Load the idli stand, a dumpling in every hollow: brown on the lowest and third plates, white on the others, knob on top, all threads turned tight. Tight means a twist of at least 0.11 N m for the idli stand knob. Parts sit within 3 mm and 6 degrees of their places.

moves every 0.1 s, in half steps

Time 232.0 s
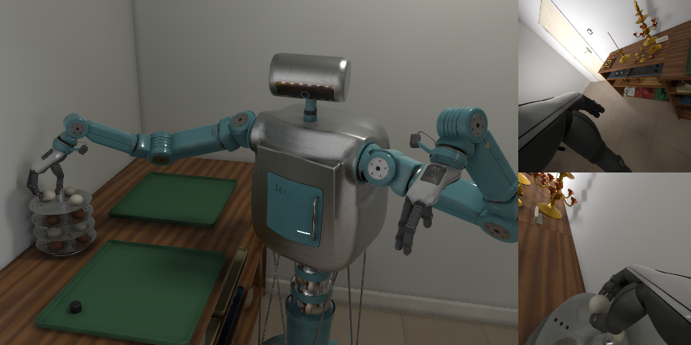C521 R343650576500600500414500450031t515524624i521571625m504571625e422627620 L579604446500600500564500577096t515512623i521394624m504394625e639610479

R500508498
R500518500
R500534500
R500544498
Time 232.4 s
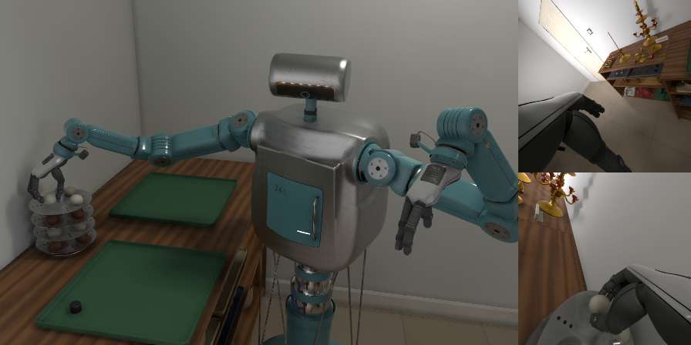C521 R343655576500600500414500450031t515524624i521571625m504571625e423629621 L579604446500600500564500577096t515512623i521394624m504394625e639610479

R500540498
R500526500i500497499m500499500
R500512500t500501500i500499500
R502504500500498500500t500499500i500501500m500501500
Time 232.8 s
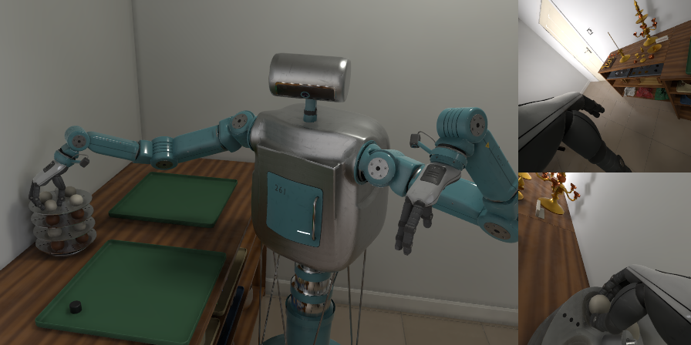C521 R343659576500600500414500450031t515524624i521571625m504571625e424632621 L579604446500600500564500577096t515512623i521394624m504394625e639610479

Rt500498500i500502500m500502500
R500498502500500500500t500498500i500502500m500503500
R500486500t500497500i500503500m500503500
R501474496t500495500i500505500m500505500
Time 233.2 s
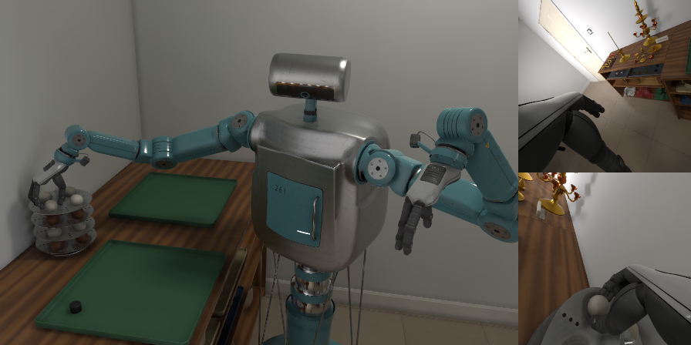C521 R343659576500600500414500449037t515522624i522573625m504574625e423632621 L579604446500600500564500577096t515512623i521394624m504394625e639610479

R513462478500496500500m500503500
R528462457500490500500t500496500
R541488435500482500500
R548520420500478500500t500502500i500497500m500498500
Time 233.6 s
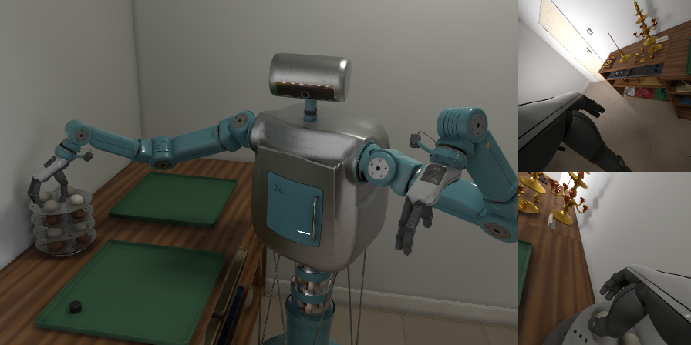C521 R348652568500600500417500444045t515517624i522578625m504576625e423631619 L579604446500600500564500577096t515512623i521394624m504394625e639610479

R553542415500478500500t501504500i499498500m500500501
R551548417500478500500t501507499i499497499m500499500
R550548419498478500500t500501500i500499500
R550550419498480500500t500503500i500496500m500498500
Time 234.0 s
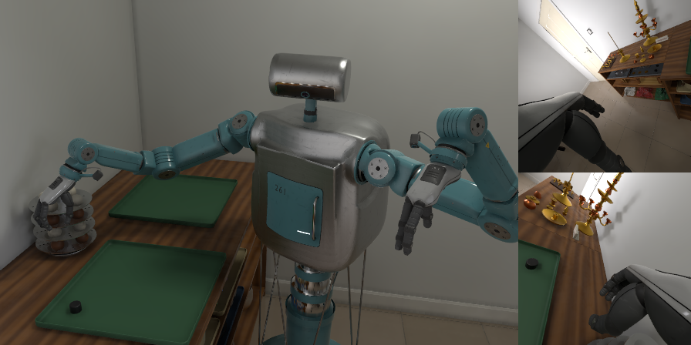C521 R360663548500600500429500430038t515522624i521575625m504575625e425638613 L579604446500600500564500577096t515512623i521394624m504394625e639610479

R550550419500480500500t500498500i500500501
R552548419500478500500t500498500
R550548419500478500500i500501500
R550550419500478498500
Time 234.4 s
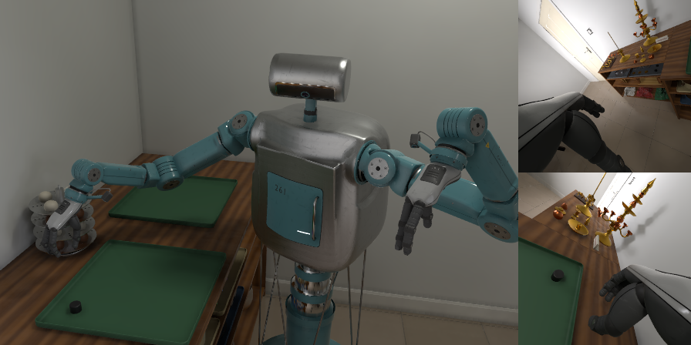C521 R371674531500600500441500420039t515520624i521574626m504574625e428644605 L579604446500600500564500577096t515512623i521394624m504394625e639610479

R551548417500478500500
R550546419498480500500
R550546423498480500500
R544542430500482500500
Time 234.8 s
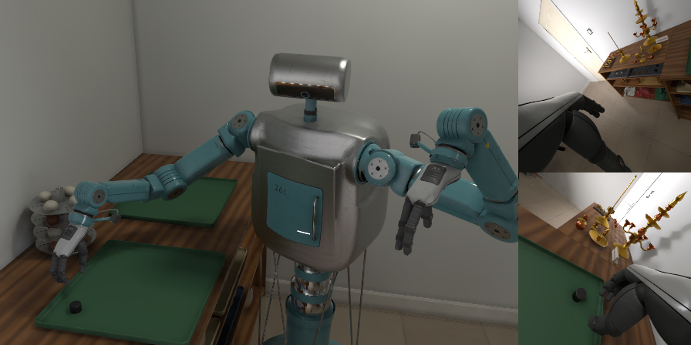C521 R380682516500600500452500412039t515520624i521574625m504574625e432647595 L579604446500600500564500577096t515512623i521394624m504394625e639610479

R532532448500486500500
R522520466500492500500
hold
R503502497
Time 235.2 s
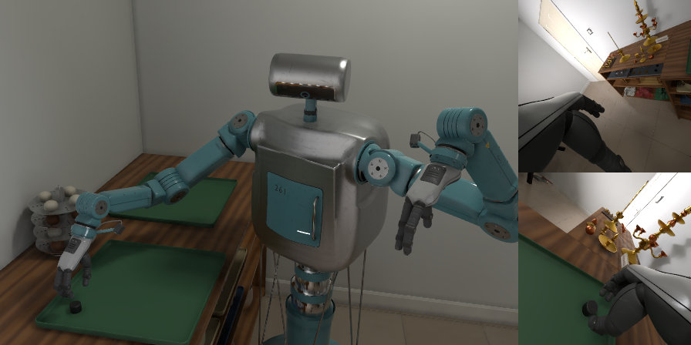C521 R385687508500600500458500409039t515520624i521574625m504574625e434648589 L579604446500600500564500577096t515512623i521394624m504394625e639610479

hold
hold
R497510495
R494520490
R493536486
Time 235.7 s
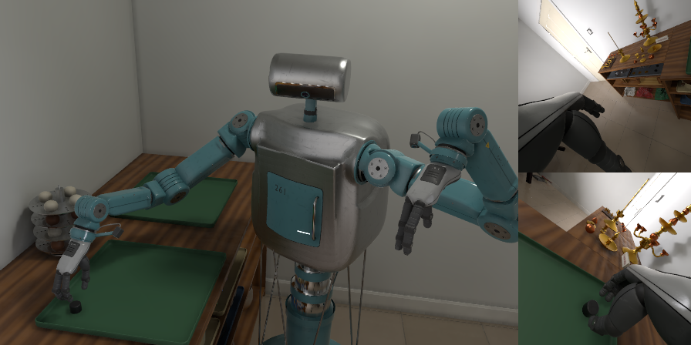C521 R384689508500600500458501409039t515520624i521574625m504574625e434647587 L579604446500600500564500577096t515512623i521394624m504394625e639610479

R495548487498498502500t500502500i500497500m500497500
R498546491t500504500i500495500m500495500
R499534496500500500500i500495500m500495500
R498516500t500503501i500495500m500495500
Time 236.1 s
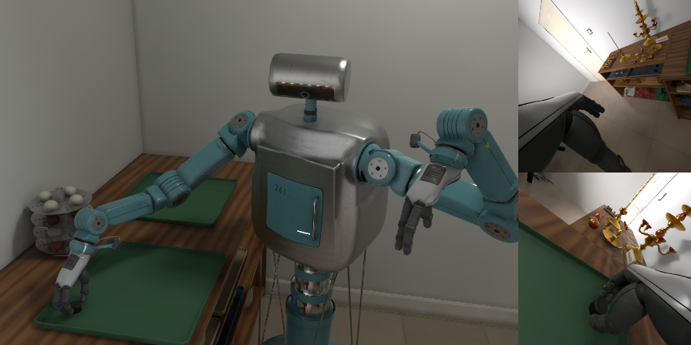C521 R383698506500600500458500409031t515523624i521569625m504569625e436648584 L579604446500600500564500577096t515512623i521394624m504394625e639610479

Rt500503501i500495500m500495500
Rt500503500i500495500m500495500
Rt500505500i500495500m500495500
Rt500501500i500499500m500495500
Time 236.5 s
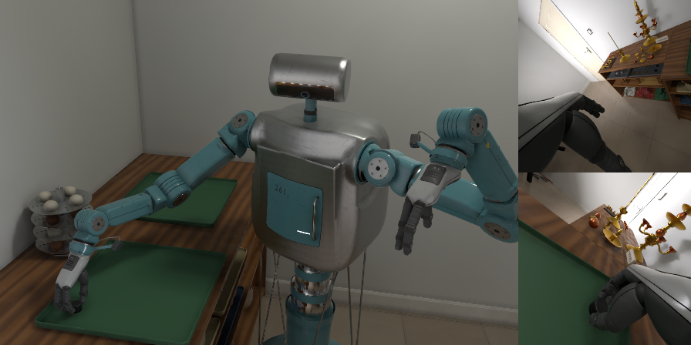C521 R383698506500600500458500409025t515525625i521565626m504564626e436648584 L579604446500600500564500577096t515512623i521394624m504394625e639610479

Rt500506499i500496499m500499499
Rt501517496i500491497m500496498
R500498500t502526492i499485495m501494497
R500486500t502527491i499484494m501492497
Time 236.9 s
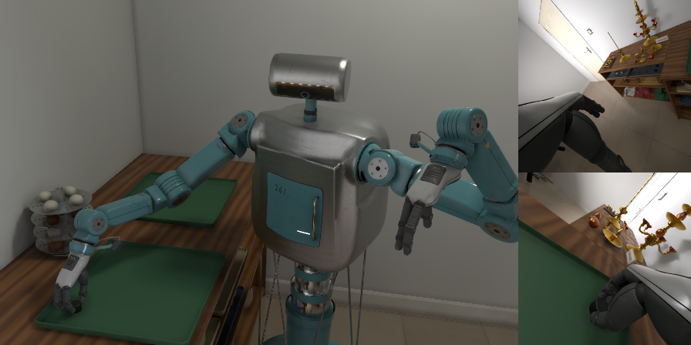C521 R383698506500600500458500409022t515527624i521564625m504564625e436648584 L579604446500600500564500577096t515512623i521394624m504394625e639610479

R500468500t502527491i499482494m501490497
R497442505m500490496
R493420515
R484412533t503526491
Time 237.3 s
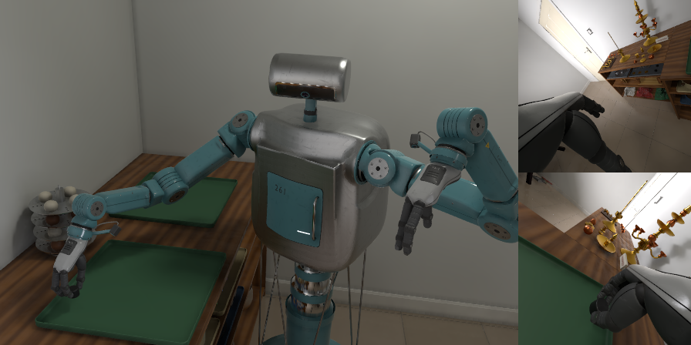C521 R382685508500600500458500409021t515527624i521563625m504564625e434646586 L579604446500600500564500577096t515512623i521394624m504394625e639610479

R476416554
R469424569
R465432576
R462438580
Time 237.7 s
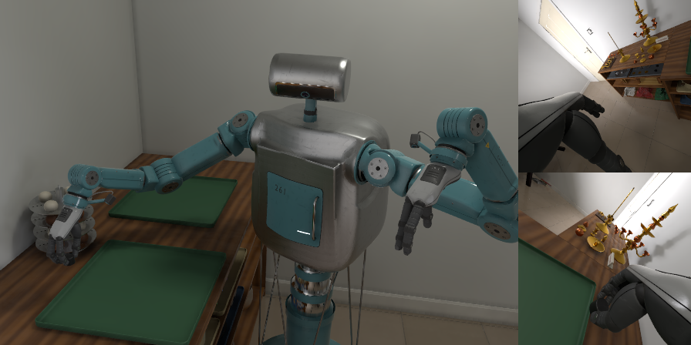C521 R376669522500600500458500409021t515527624i521563625m503564625e429642596 L579604446500600500564500577096t515512623i521394624m504394625e639610479

R462442582
R462442582
R461442584
R461442584
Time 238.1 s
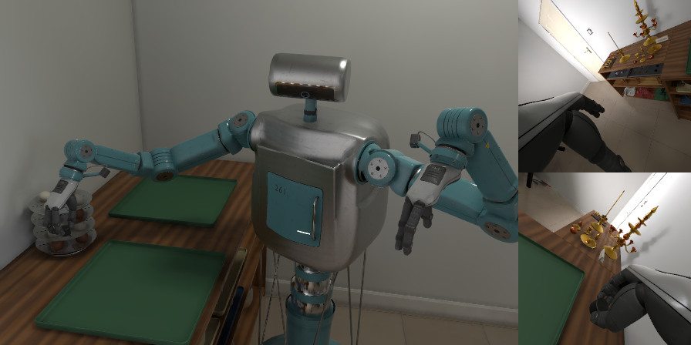C521 R368657540500600500458500409021t515527624i521563625m503564625e425637606 L579604446500600500564500577096t515512623i521394624m504394625e639610479

R461444584
R461444584
R461446584
R460454588
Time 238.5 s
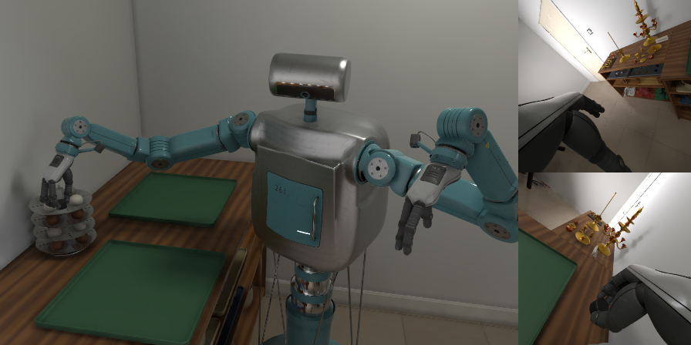C521 R361647555500600500458500409021t515527624i521563625m503564625e422629614 L579604446500600500564500577096t515512623i521394624m504394625e639610479

R458462591
R457474595
R457484595
R458494591
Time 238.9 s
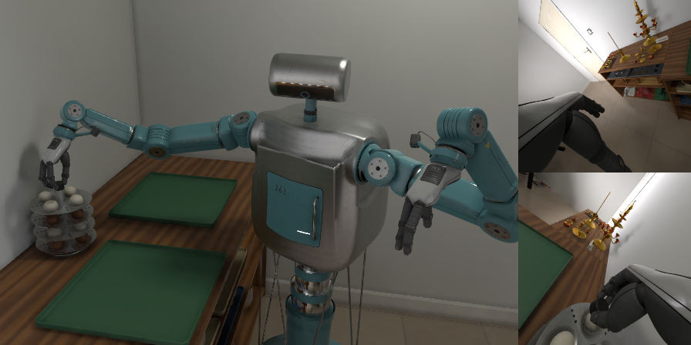C521 R351641577500600499458500409021t515527624i521563625m503564625e420621619 L579604446500600500564500577096t515512623i521394624m504394625e639610479

R459502585
R470506563
R481504541
R492502519
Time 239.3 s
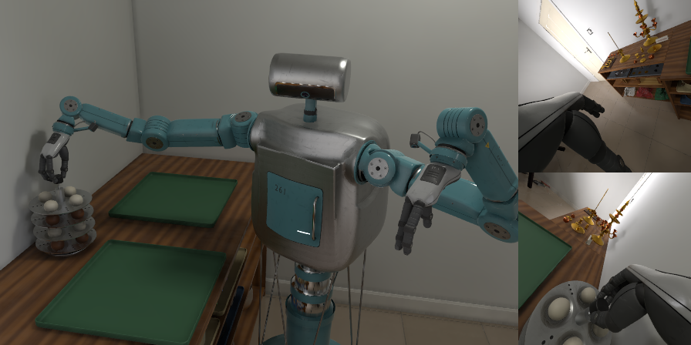C521 R345642589500600499458500409021t515527624i521563625m503564625e419614620 L579604446500600500564500577096t515512623i521394624m504394625e639610479

hold
hold
hold
R500506498
R499510496
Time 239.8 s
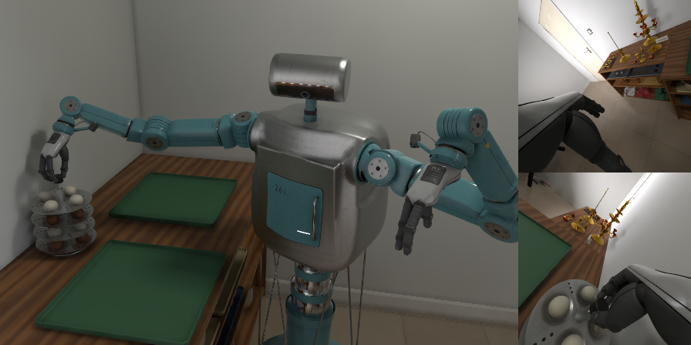C521 R345642590500600500458500409021t515527624i521563625m503564625e419614621 L579604446500600500564500577096t515512623i521394624m504394625e639610479

R499514496
R500514498
R500512500
R500508500
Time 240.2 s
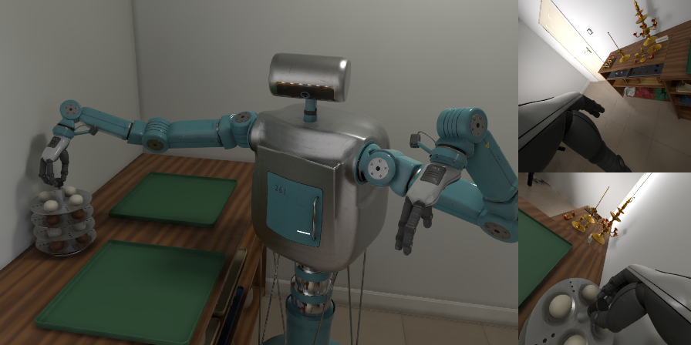C521 R345645589500600500458500409021t515527624i521563625m503564625e419616621 L579604446500600500564500577096t515512623i521394624m504394625e639610479

hold
Rt504526490
hold
hold
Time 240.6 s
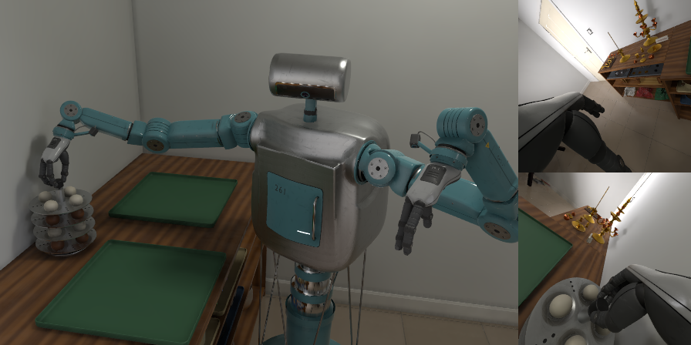C521 R345645589500600500458500409021t516527624i521563626m503564625e419616621 L579604446500600500564500577096t515512623i521394624m504394625e639610479

R500504500t503523493i499484495m501492497
R500508500t502520494i499486495
R500508500t502518495i499487495m501493497
R500506500500504500500t501517496i499488496m501494498
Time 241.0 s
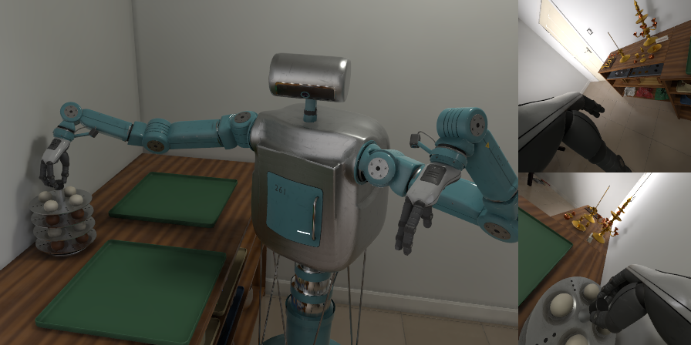C521 R345647589500600500458500409022t516526624i521563625m504563625e420617621 L579604446500600500564500577096t515512623i521394624m504394625e639610479

R500504500500526500500t501517496i499489497
R500502500500550500500i499490497m500495499
R498502500500576500500t502516496
R498504500500596498500i499491497
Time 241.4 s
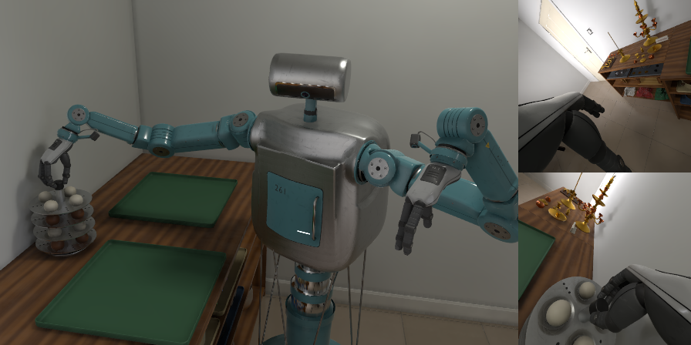C521 R345647589500600500438500422022t515526625i521563625m504564625e423624628 L579604446500600500564500577096t515512623i521394624m504394625e639610479

R498504500500604500500
R498504500500606500500
R498504500500606500500t502515496
R498504500500608500500
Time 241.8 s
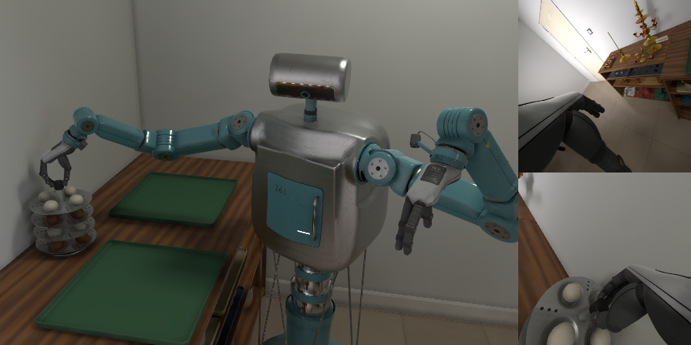C521 R345647589500600500401500484022t516526625i521563625m504564625e424628628 L579604446500600500564500577096t515512623i521394624m504394625e639610479

R498504500500608500500
R498504500500606500500
R500504500500606498500
R500504498502604498500
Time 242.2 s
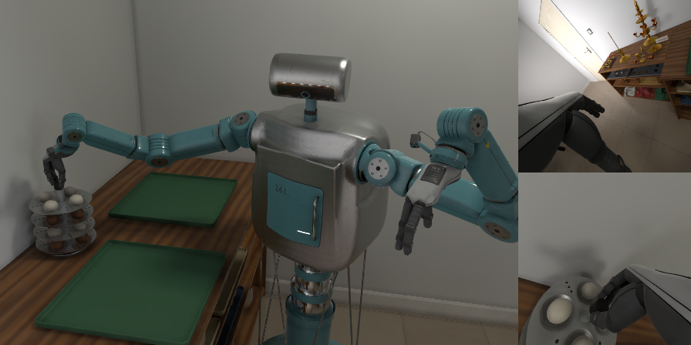C521 R344647589500600499423501564022t516526625i521563625m504563625e421626611 L579604446500600500564500577096t515512623i521394624m504394625e639610479

R500502498502590498500
R500502498502570500500t501512497i500493498m500496498
R500502498502540500500t501504499i500497499m500498499
R501502496500512500500t500499500i500501500m501500500
